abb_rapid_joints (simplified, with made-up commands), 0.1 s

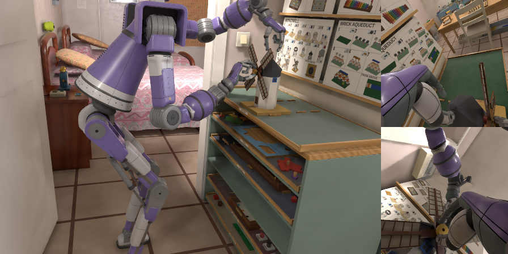R joints 26 13 -26 112 42 26 -57, 529 -66 1000, 100 3 0, -1 28 96, 18, tips 15 30 124, 23 63 125, 6 63 125, -10 43 56. L joints 111 5 -49 65 64 -86 0, 618 -64 1103, 0 0 -100, -64 77 0, 20, tips 15 -22 124, 15 -71 126, 6 -44 74, -10 -40 66. Torso joints 409. Base. Camera -168 -1327 1235, 29 89 -35, 96 -29 5
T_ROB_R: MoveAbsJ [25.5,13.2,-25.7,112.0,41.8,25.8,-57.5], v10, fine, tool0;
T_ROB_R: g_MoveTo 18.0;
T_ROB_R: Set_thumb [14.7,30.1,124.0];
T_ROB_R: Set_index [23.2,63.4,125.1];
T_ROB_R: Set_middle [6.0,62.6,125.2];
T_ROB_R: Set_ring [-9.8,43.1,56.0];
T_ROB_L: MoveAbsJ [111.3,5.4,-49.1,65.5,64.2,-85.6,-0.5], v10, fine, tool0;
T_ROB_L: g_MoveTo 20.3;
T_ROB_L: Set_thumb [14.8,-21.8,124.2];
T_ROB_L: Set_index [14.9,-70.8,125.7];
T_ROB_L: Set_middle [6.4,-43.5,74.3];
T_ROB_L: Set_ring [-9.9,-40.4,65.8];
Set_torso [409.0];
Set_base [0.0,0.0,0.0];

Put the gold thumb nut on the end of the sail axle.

T_ROB_R: MoveAbsJ [25.2,10.7,-25.9,110.9,43.1,28.7,-55.7], v100, fine, tool0;
T_ROB_R: g_MoveTo 3.1;
T_ROB_R: Set_thumb [15.8,40.5,121.2];
T_ROB_R: Set_index [22.3,57.6,123.4];
T_ROB_R: Set_middle [6.5,57.7,123.4];
T_ROB_R: Set_ring [-9.8,43.2,56.0];
T_ROB_L: MoveAbsJ [110.9,5.6,-49.1,65.9,64.1,-85.3,-0.4], v20, fine, tool0;
T_ROB_L: g_MoveTo 19.9;
T_ROB_L: Set_thumb [15.0,-21.8,124.2];
T_ROB_L: Set_index [14.8,-70.5,125.7];
T_ROB_L: Set_middle [6.3,-43.6,73.8];
T_ROB_L: Set_ring [-9.9,-40.4,65.9];
Set_base [0.2,-0.2,0.0];
